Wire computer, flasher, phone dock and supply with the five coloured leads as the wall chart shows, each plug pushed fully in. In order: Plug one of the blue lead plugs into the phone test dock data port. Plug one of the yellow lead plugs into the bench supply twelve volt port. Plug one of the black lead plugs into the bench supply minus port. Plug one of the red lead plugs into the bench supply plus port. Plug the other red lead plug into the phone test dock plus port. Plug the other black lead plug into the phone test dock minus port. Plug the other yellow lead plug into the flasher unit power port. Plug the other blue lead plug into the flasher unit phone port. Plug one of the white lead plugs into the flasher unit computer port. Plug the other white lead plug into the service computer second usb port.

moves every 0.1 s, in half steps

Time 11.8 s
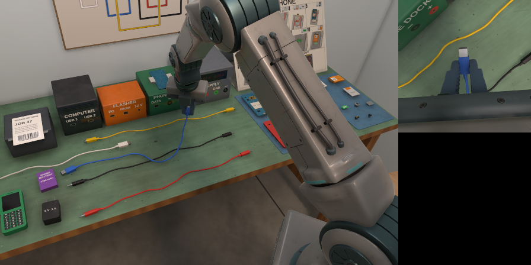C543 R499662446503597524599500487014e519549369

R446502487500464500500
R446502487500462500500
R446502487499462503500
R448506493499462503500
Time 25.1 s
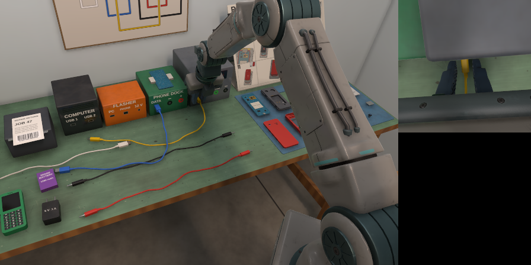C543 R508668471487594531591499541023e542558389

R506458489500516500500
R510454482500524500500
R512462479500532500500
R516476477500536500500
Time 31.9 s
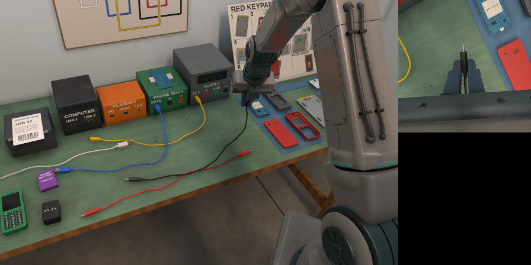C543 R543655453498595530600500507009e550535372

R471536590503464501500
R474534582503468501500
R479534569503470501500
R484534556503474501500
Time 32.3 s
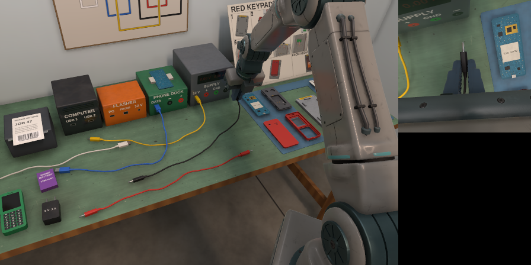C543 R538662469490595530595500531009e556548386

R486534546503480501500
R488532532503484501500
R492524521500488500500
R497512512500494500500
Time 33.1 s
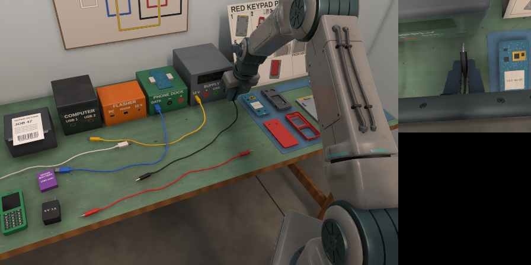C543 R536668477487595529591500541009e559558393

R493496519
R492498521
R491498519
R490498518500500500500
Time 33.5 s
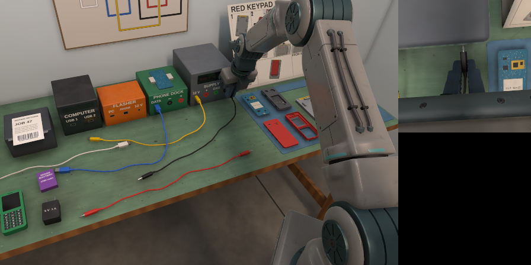C543 R535668480487595528591500542009e558561394

R488500523
R490500522
R488500523
R489500520
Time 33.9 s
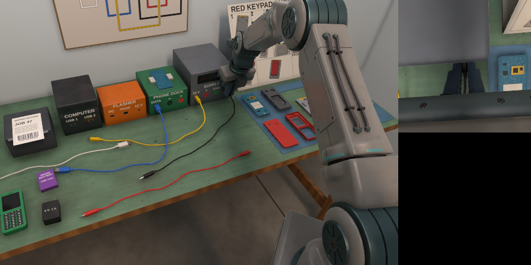C543 R534668482487596526591500542009e557564396

R490500518
hold
hold
R496500506
R501500497
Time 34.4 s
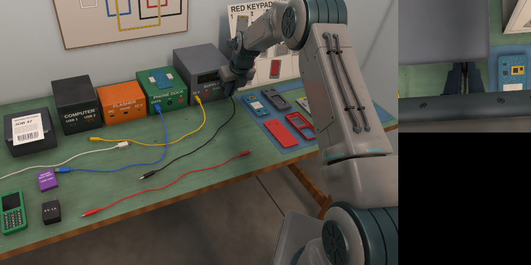C543 R534668482487595527591500542009e557563395

R502500495
hold
hold
R500498500500500500500
hold
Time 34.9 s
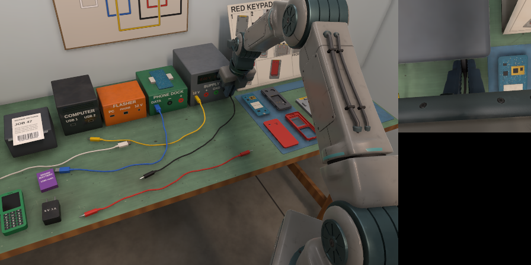C543 R534668482487595528591500542009e557562395

hold
hold
R499498498500500500513
hold
hold
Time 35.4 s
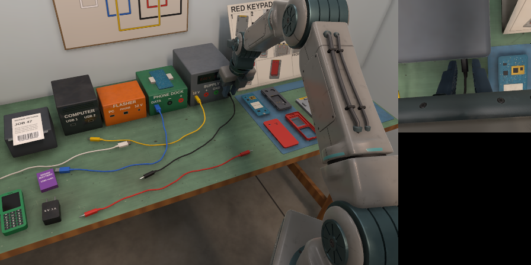C543 R534668482487595528591500542022e557562395

hold
hold
R504484494500506500500
R505462487500514500500
R507450477500522500500
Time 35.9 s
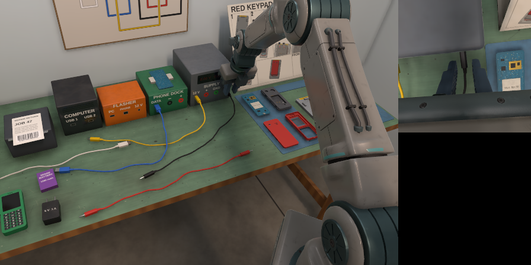C543 R535665481488595529592500539022e556559393

R507454468500530500500
R510470458499536498500
R508488450499536498500
R506498447500536500500
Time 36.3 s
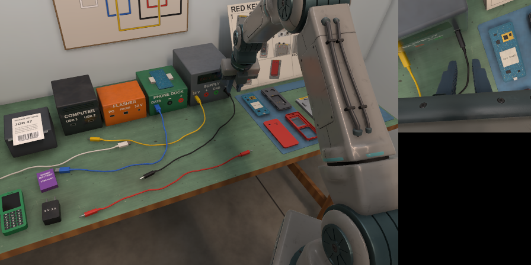C543 R536657473495595531599500516022e549549385

R508502446500538500500
R510504445501538497500
R507504444501538497500
R507502444499536498500
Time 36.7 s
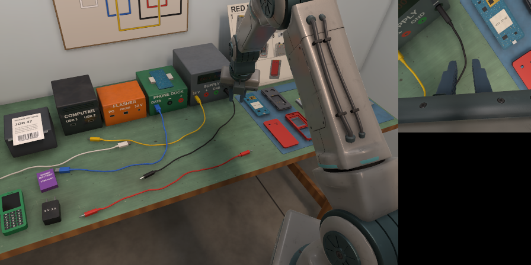C543 R538658461504595531599500488022e539543377

R508502446500536500500
R508504446500538500500
R506504447499538498500
R506502445499538498500
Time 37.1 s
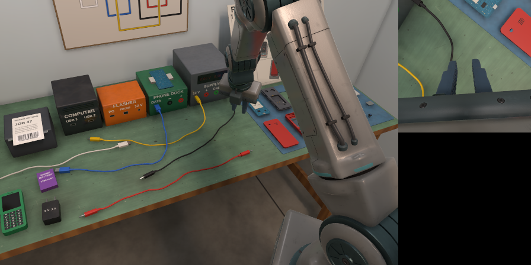C543 R540659449513595529592500460022e530541370

R507502444502536499500
R507504444502536499500
R509506443499538498500
R509510443499538498500
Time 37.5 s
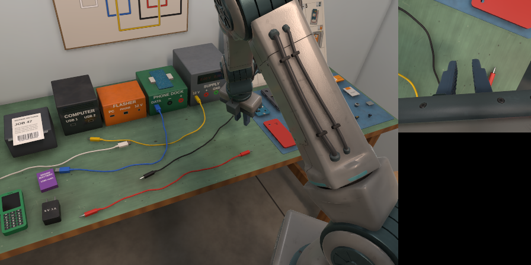C543 R541660435522595524575500433022e521540362

R508514441500536500500
R507520439500534500500
R508528441499530498500
R507526453499522498500
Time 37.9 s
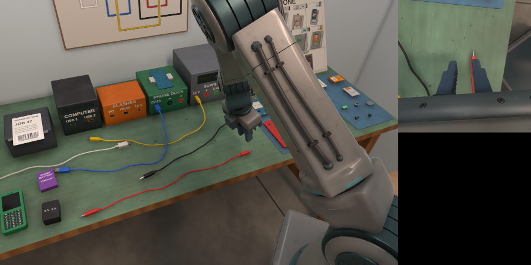C543 R543664422527595517555499417022e514542357

R505520467500516500500
R502510481
R501504493500502500500
hold
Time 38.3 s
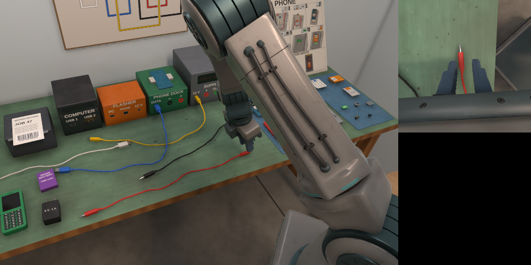C543 R544667418528595515549500413022e512543356

hold
R497518503
R494538505
R494540505
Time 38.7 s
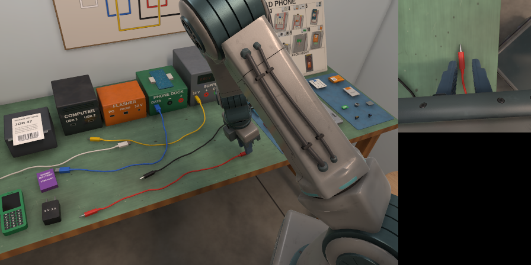C543 R543671418529595515549499413022e511546358

R497530503
R500522500
R500516500
R500510500
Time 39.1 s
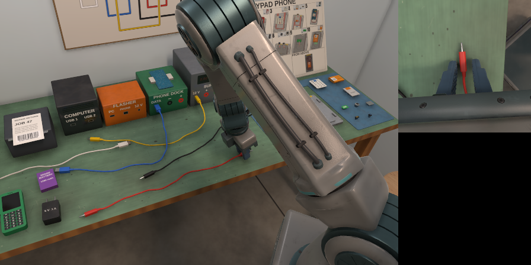C543 R543677418529595515549499413022e510550361

R500506500
hold
R500502500
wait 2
R500502500500502500478
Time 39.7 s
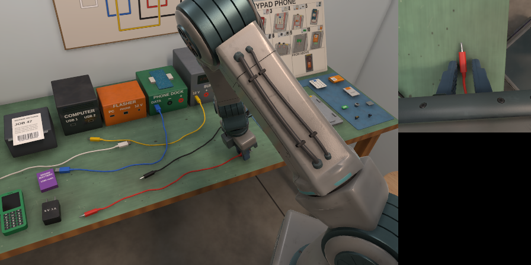C543 R543677418528595516549500413022e510550362

hold
hold
hold
R500490500500494500500
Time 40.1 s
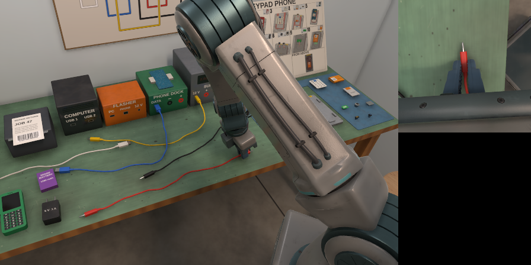C543 R542677419528595516548500412009e510550362

R499468503499488498500
R495446509500480500500
R491434513500472500500
R486440522500466500500
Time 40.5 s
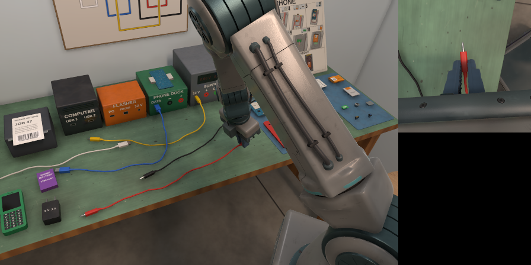C543 R541665421525595521563500422009e514542357

R483458530500464500500
R479476536500462500500
R477490541500462500500
R477496541500464500500
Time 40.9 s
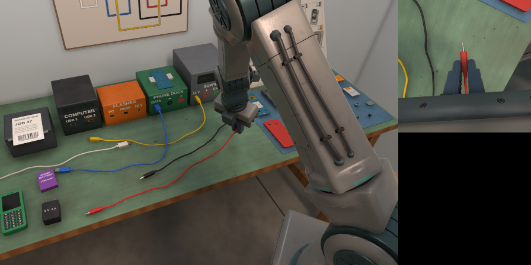C543 R537661428520595526580500441009e520538357

R476500544500462500500
R477502546500462500500
R479502545500462500500
R479502545501462502500
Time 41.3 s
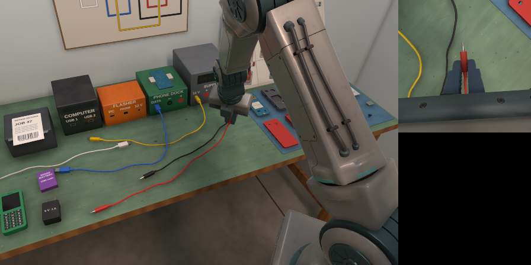C543 R531661439511594531595499469009e526538364

R477500546501462502500
R478500548498464501500
R478502548498464501500
R479502549501462502500
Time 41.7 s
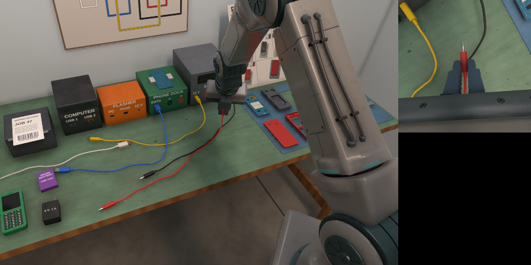C543 R527661449501595532600499497009e535540372

R479502549501462502500
R479504549500462500500
R478506552500464500500
R481514550501466502500
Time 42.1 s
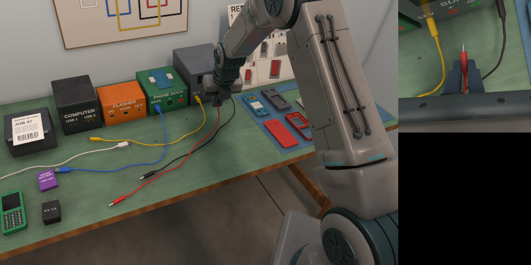C543 R522662461492595532597499525009e543545380

R484524547501470502500
R487530539500476500500
R489526529500484500500
R495518518501492502500
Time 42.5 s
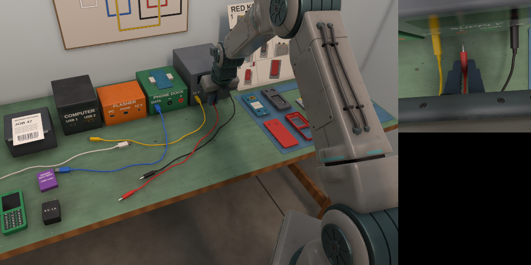C543 R519668468487595530592500540009e548554388

R499508507501496502500
hold
hold
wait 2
R499500498
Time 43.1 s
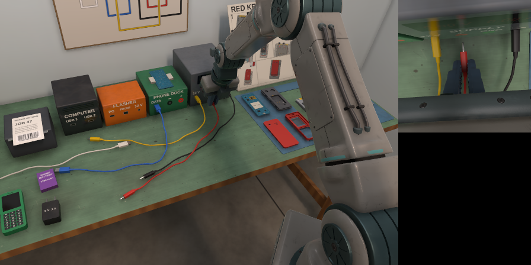C543 R520668469486594530591500541009e549555389

R497500499
hold
hold
hold
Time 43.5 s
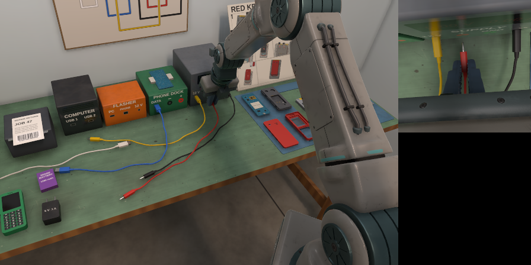C543 R519668469486594530591500541009e549555389

R497498508499500498500
R495496518
R492498521
R493498519
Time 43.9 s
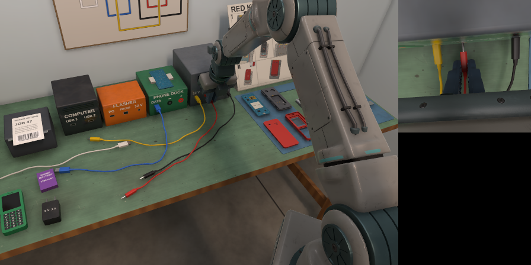C543 R518668471487595529591500541009e548557390

R490498522
R489502525
R490502522501500502500
R487502526
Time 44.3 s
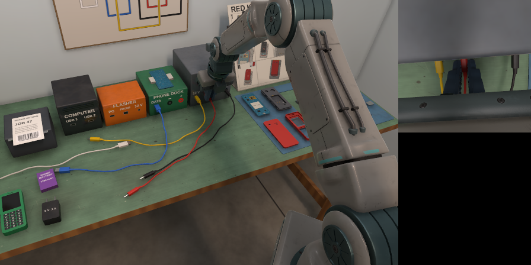C543 R517668474487595527591500541009e548560392

R491502519
hold
hold
R497502508
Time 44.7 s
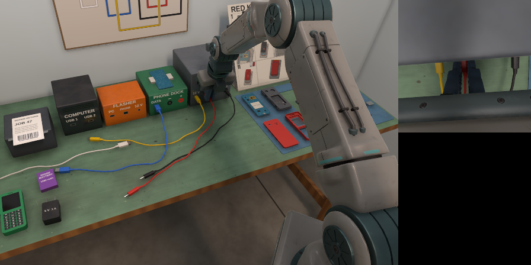C543 R517668474487595527591500541009e548561392

R502502499
R503502497
hold
hold
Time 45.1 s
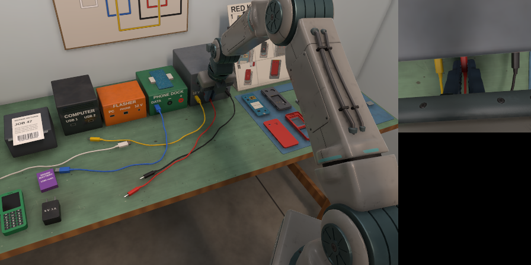C543 R517668474487595530591500541009e548559391

R501500497499500498513
hold
hold
hold
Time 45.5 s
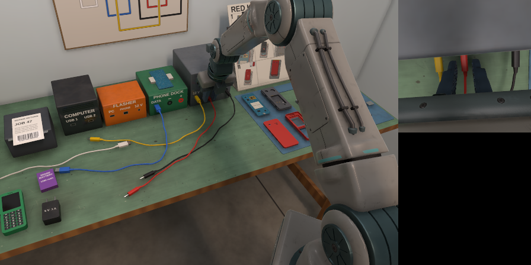C543 R517668474487595529591500541022e548559391

R501496497500498500500
R502478495500492500500
R503458488500484500500
R500450476498476501500
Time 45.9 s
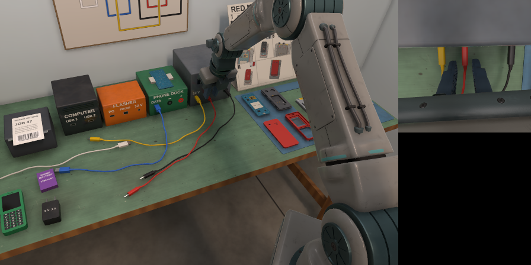C543 R518662472485595528587499549022e550556390

R490454463498468501500
R479474450500464500500
R470492439500464500500
R463500433498464501500
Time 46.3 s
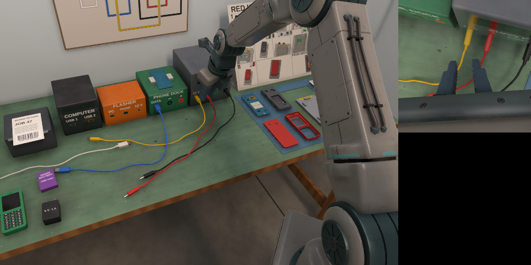C543 R512657460478595523571500570022e556548386

R463502433498464501500
R465504433498462501500
R466502434500462500500
R464502435500464500500
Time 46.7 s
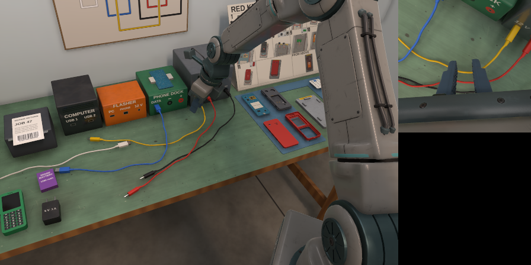C543 R505658446473595516549500587022e559544384

R463502433498464501500
R463502433498464501500
R466502434499462503500
R463504433499462503500
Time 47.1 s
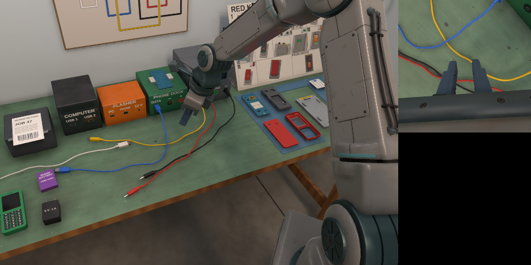C543 R497658431468595507522500598022e560543382

R465504433500464500500
R465504433500464500500
R463502433498462501500e500504504
R464502435498462501500e498506505
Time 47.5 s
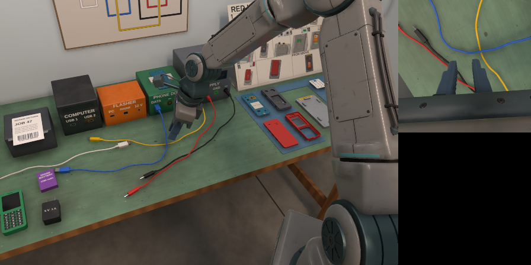C543 R488659417468595498494500600022e559543382

R466502434500464500500e492504502
R464502431500464500500
R463502433498462501500
R464504435498462501500
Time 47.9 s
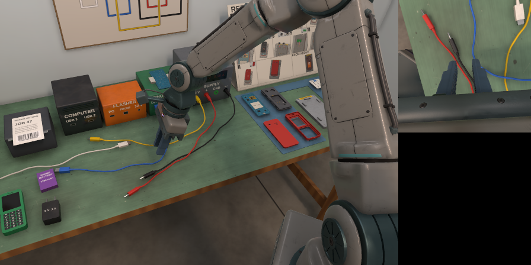C543 R481660402470595489466501594022e557544383

R466506434500464500500
R465510433500464500500
R465516433500464500500
R468524440500466500500
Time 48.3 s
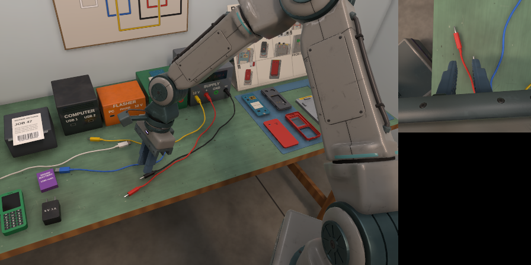C543 R473663388474595481442500581022e551546383

R471528447498472501500
R479524463498480501500
R487516477500486500500
R495508489
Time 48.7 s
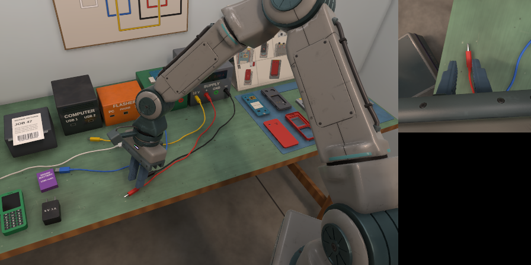C543 R469667381477595477431501572022e545550385

hold
hold
hold
hold
R496516506
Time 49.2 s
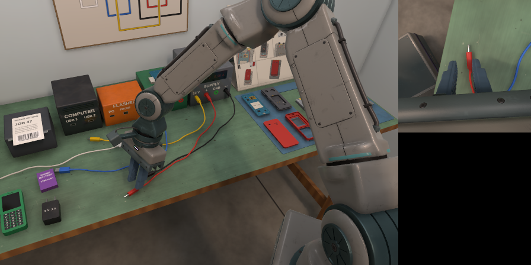C543 R469668380477595477431501572022e544550385

R494532511
R495536509501502502500
R500530504
R500522500
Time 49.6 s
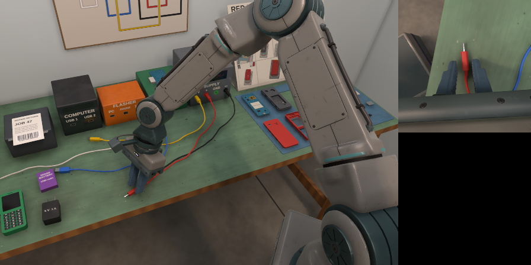C543 R468675382476595478432500573022e542555387

R498514501
R500510500
R501506502
R500504500
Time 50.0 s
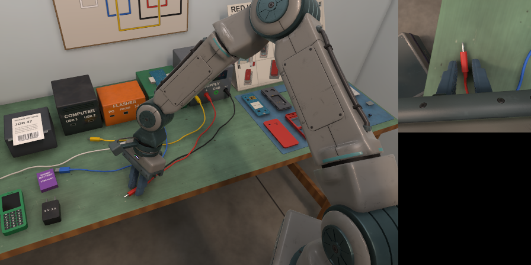C543 R468677382476595478432500573022e541557388

hold
hold
R500502500500500500478
hold
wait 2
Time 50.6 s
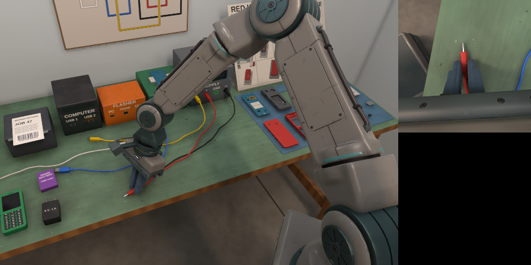C543 R468677382476595478432499573009e541557388

R503490501499504498500
R506470504499510498500
R509448511500520500500
R515432519500528500500
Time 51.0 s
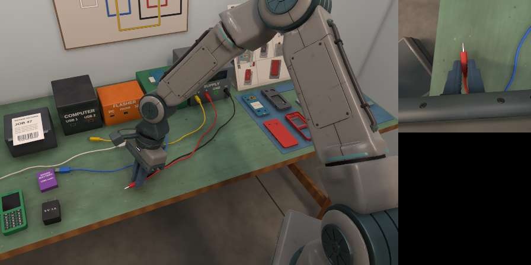C543 R469669384474595481440500580009e543552385

R520438528500534500500
R526456537500536500500
R528476547498536501500
R530490552498536501500
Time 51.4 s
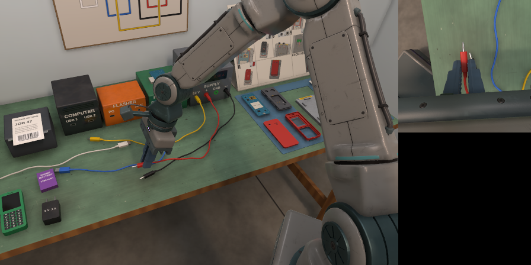C543 R475661393469594488464500593009e550543380

R530498557500538500500
R529500555502538499500
R529502555502536499500
R529502555502536499500
